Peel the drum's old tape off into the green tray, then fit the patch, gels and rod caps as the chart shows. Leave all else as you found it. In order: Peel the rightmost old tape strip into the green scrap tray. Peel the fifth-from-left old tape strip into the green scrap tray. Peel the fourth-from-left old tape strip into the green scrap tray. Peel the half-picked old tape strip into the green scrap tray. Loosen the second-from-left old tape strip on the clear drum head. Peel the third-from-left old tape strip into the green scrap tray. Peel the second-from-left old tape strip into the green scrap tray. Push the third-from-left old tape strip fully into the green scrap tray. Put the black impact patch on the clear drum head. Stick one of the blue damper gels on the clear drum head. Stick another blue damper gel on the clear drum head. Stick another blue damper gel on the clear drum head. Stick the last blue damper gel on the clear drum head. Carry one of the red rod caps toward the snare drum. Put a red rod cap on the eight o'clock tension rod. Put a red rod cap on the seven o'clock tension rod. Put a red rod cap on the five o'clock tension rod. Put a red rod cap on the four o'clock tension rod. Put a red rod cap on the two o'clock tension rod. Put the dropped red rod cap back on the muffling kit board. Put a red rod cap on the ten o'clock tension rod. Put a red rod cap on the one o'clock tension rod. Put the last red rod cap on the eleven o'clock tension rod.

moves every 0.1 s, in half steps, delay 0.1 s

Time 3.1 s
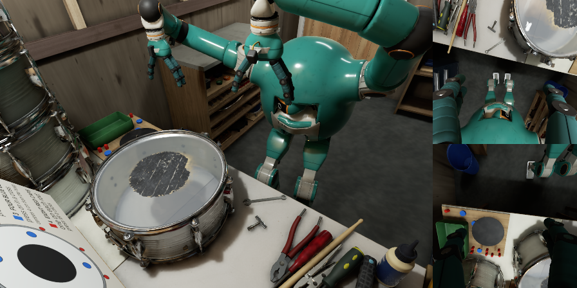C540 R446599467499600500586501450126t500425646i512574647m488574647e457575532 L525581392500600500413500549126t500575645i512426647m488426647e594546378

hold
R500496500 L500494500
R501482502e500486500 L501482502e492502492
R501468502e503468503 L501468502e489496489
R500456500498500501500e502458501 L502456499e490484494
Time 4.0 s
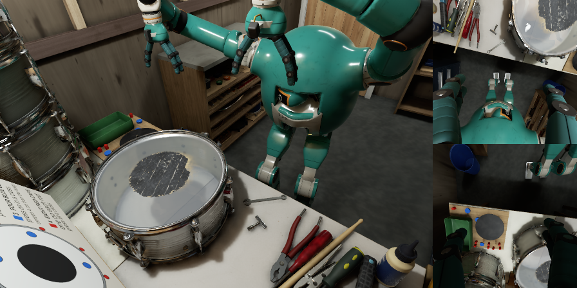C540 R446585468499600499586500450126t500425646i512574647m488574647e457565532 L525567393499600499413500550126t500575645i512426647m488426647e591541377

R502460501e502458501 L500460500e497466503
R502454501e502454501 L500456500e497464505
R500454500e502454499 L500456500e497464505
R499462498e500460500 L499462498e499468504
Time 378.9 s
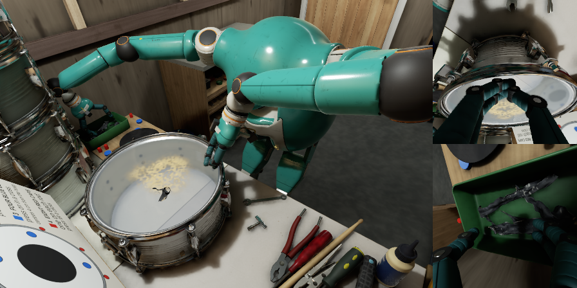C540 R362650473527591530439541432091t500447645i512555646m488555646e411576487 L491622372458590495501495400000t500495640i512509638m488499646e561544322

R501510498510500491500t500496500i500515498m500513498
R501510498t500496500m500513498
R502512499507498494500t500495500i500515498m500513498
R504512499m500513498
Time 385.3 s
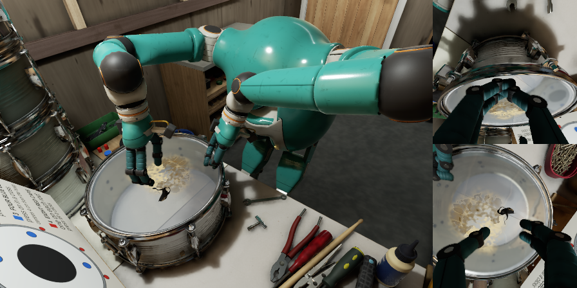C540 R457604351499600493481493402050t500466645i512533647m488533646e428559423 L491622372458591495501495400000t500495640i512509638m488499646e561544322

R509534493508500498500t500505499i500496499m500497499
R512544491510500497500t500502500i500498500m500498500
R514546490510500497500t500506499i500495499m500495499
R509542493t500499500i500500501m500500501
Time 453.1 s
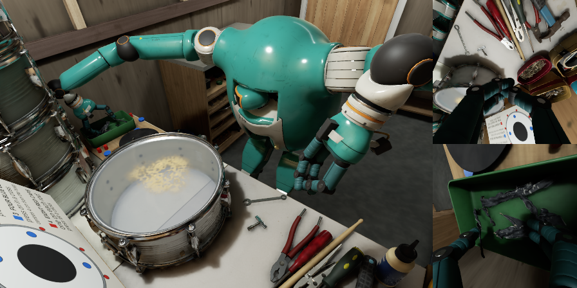C540 R366650472530590531436543436078t500451645i512544646m488548646e411576488 L536593325459591495502495400000t500499639i512507641m488501645e633549339

R502510499t500502500i500496500m500494501
R500510500t500503500m500494501
R500512500t500507500i500495500m500494501
R502512499501500498500t500504500m500494500
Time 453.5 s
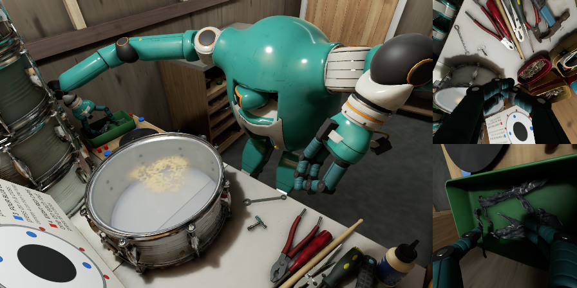C540 R365651471530590531436543436071t500454645i512540646m488544646e411577487 L536593325459591495502495400000t500499639i512507641m488501645e633549339

R502512499t500505500i500496500m500494501
R500510500t500505500i500497500m500495501
R500510500t500505500i500496500m500495501
R500510500t500505500m500495501
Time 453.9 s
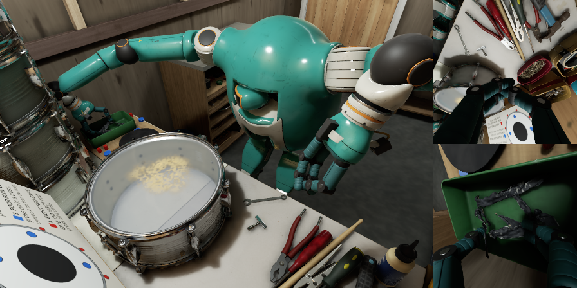C540 R364651470530590531436543436060t500460645i512535646m488539646e411578486 L536593325459591495502495400000t500499639i512507641m488501645e633549339

R500510500t500505500m500495501
R502510501
Rt500508499i500494499m500494500
Rt500519495i500485497m500485498
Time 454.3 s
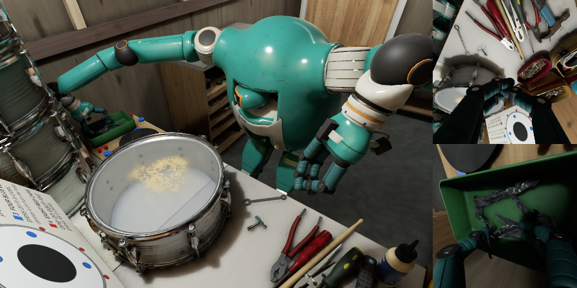C540 R364652470530590531436543436051t500466645i512531646m488535646e411578484 L536593325459591495502495400000t500499639i512507641m488501645e633549339

Rt500523493i500481496m500481497
Rt500514496i500487498m500487498
Rt500504501i500493500m500494500
Rt500480506i500518504m500513503
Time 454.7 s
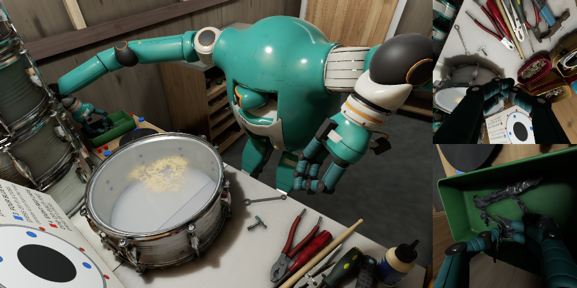C540 R364653470531590531436544437014t500487640i512517643m488519644e411579484 L536593325459591495502495400000t500499639i512507641m488501645e633549339

Ri500522503
Ri500523502
Rt500493500i500518500m500509501
Rt500496500i500515501m500508501
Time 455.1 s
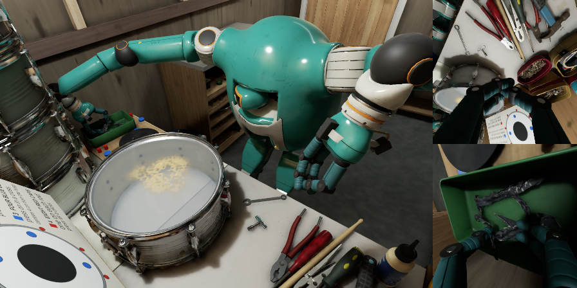C540 R365652471531590532436544437042t500469646i512529646m488527646e411579484 L536593325459591495502495400000t500499639i512507641m488501645e633549339

Rm500507501
Rt500497500i500513501m500507501
Rm500507501
hold
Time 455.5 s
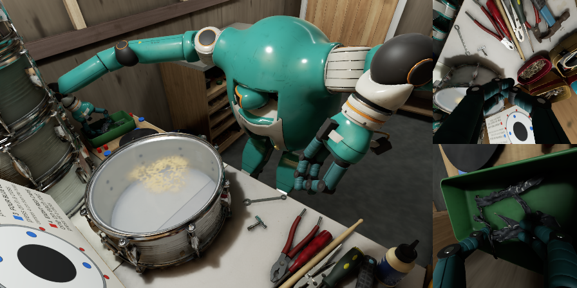C540 R364652470531590531437544437047t500467645i512532646m488530646e411579484 L536593325459591495502495400000t500499639i512507641m488501645e633549339

hold
Ri500511502m500507501
hold
hold
Rt500500501
Rt500501501i500510502
hold
Rt500501500m500507501
hold
Ri500510502
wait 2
Ri500509502
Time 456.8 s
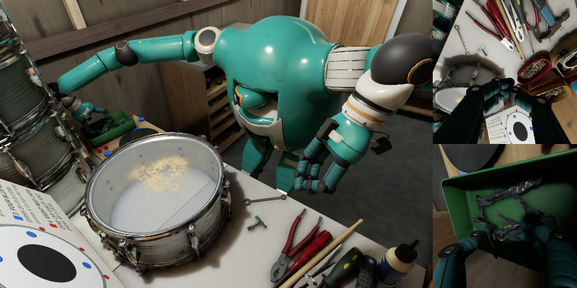C540 R364652470531590531436544437049t500467646i512533647m488532647e411579484 L536593325459591495502495400000t500499639i512507641m488501645e633549339

hold
Rm500506501
Ri500509501
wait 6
Rm500505502
hold
Rm500505501
hold
Ri500508501
Ri500508500
hold
R499506498495500504500i500507500
R499502498490500509500
R500500500492500508500
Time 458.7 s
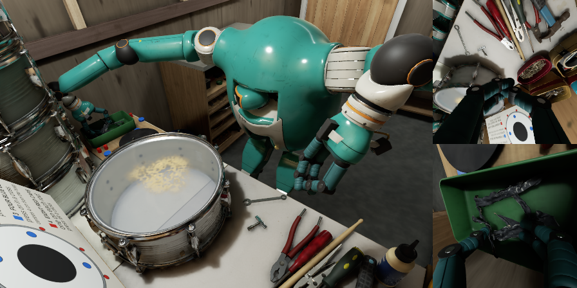C540 R364652470528592528435540435049t500467646i512534646m488532647e411577488 L536593325459591495502495400000t500499639i512507641m488501645e633549339

R499500498497500503500i500505501
Rm500504500
Rt500500499i500502500
Ri500501501m500503500
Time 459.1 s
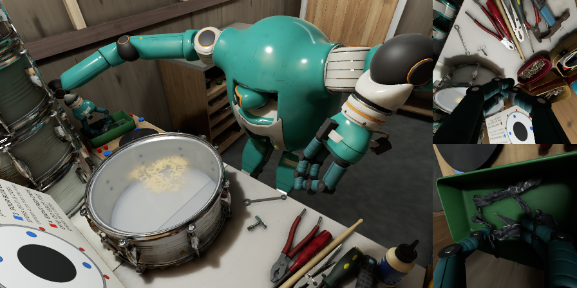C540 R364652470527593527435538435051t500467646i512536647m488534647e412576489 L536593325459591495502495400000t500499639i512507641m488501645e633549339

R500500500i500500501m500502500
Ri500499500m500501500
Rm500499500
Ri500499499m500498499
Rt500500501i500499500m500497500
Ri500498500 L500500500
R500498500497500503500
R500496500492500508500m500499500
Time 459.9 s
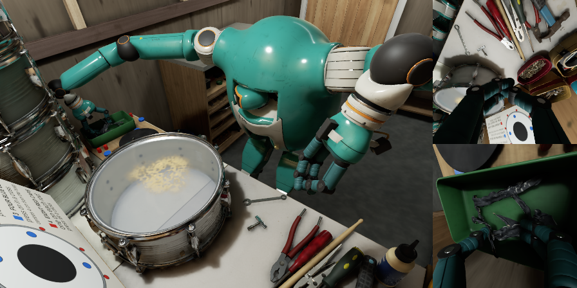C540 R364652470527593526435537434049t500467646i512534647m488533647e412576489 L536593325459591495502495400000t500499639i512507641m488501645e633549339

R501492502489500511500i500498500
R500492500489500511500
R499494498490500509500
R500494500491500511500
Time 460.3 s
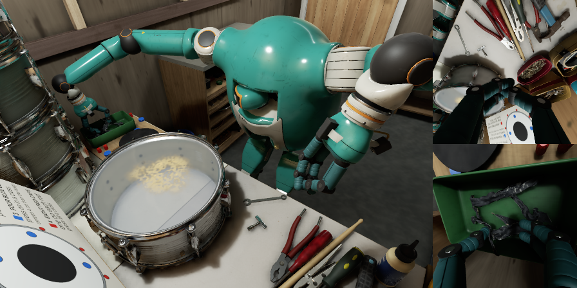C540 R364651470519596519432527432048t500467646i512532647m488532647e413572496 L536593325459591495502495400000t500499639i512507641m488501645e633549339

R499492502487500514500i500500499
R501490502484500517500
R501490502483500515500
R501492502489500511500i500501500
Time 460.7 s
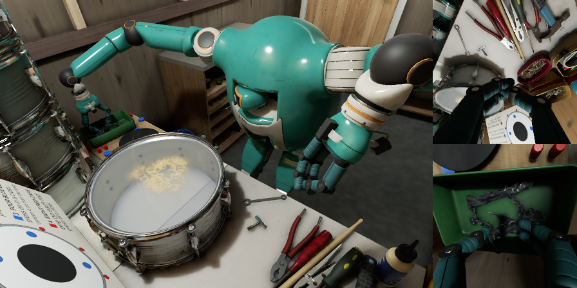C540 R364649470508599509430512430048t500467646i512531646m488532647e417566504 L536593325459591495502495400000t500499639i512507641m488501645e633549339

hold
R500500500498500501500
hold
hold
